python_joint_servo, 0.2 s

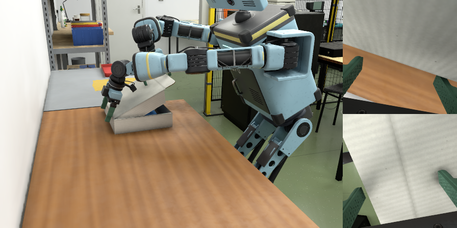R joints 129 20 -96 84 -64 98 153, 485 -81 184, -31 -1 -95, 95 2 -31, 108. L joints 116 -9 -107 28 -82 58 42, 731 -8 67, 36 -14 -92, -4 98 -17, 105. Torso joints 393. Base. Camera 835 1349 561, -26 -90 -35, -96 28 0
right.servo_j([2.249, 0.351, -1.679, 1.466, -1.113, 1.703, 2.665])
right.gripper.move(0.108)
left.servo_j([2.021, -0.151, -1.873, 0.483, -1.436, 1.015, 0.734])
left.gripper.move(0.105)
torso.move(0.393)
base.move(0.000, 0.000, 0.000)

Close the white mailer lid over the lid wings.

right.servo_j([2.245, 0.361, -1.680, 1.469, -1.123, 1.696, 2.651])
left.servo_j([2.021, -0.146, -1.876, 0.498, -1.439, 1.012, 0.745])
